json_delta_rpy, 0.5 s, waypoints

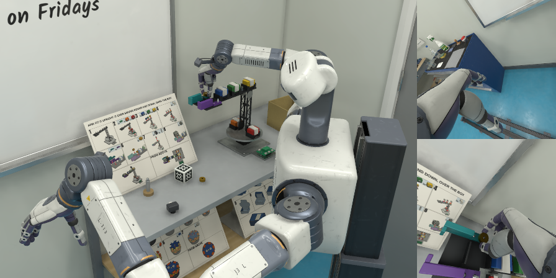R 446 -659 293, 0 0 -100, 67 -74 0, 9, tips 11 29 125, 19 62 126, 6 45 70, -10 41 62, -21 41 56. L 599 309 332, 0 0 -100, -100 0 0, 96, tips 15 12 123, 21 -106 124, 4 -106 125, -13 -107 122, -28 -104 102. Base. Camera 121 1047 1039, 16 -86 -48, -98 -19 1

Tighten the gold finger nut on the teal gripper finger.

{"right": {"position": {"x": 0.1, "y": 0.1, "z": 0.0}, "grip": 0.17, "thumb": {"thumb_x": -0.5, "thumb_y": -5.0, "thumb_z": -0.5}, "index": {"index_x": 1.3, "index_y": 5.0, "index_z": -0.4}, "middle": {"middle_x": 0.0, "middle_y": -0.1, "middle_z": -0.8}, "ring": {"ring_x": 0.0, "ring_y": 0.0, "ring_z": 0.2}, "little": {"little_x": -0.4, "little_y": 0.0, "little_z": -0.9}}}
